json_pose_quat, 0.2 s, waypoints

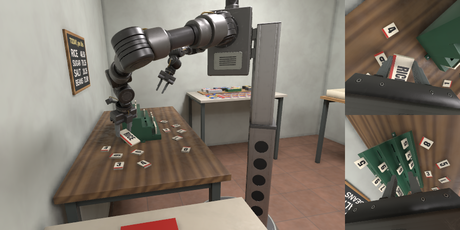R 506 -143 226, 37 41 -83, -80 -32 -51, 30. L 493 337 102, 27 -25 -93, -41 -91 12, 51. Base. Camera -50 1133 419, 34 -91 -25, -94 -34 -4
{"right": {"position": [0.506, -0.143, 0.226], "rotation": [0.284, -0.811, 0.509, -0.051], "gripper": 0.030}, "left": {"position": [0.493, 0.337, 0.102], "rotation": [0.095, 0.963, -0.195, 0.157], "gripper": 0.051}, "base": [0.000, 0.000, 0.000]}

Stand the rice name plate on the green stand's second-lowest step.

{"right": {"position": [0.482, -0.109, 0.225], "rotation": [0.244, -0.742, 0.622, 0.050]}, "left": {"position": [0.471, 0.295, 0.107], "rotation": [0.174, 0.964, -0.029, 0.200], "gripper": 0.043}}
